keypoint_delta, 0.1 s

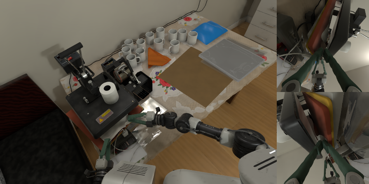R -145 885 455, -95 24 21, 19 96 -22, 0. L -266 877 316, -1 17 99, -10 -98 17, 1. Camera 1779, -9 80 59, 99 11 0

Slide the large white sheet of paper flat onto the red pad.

R501501505499500499499500499 L497501506504504499503496500
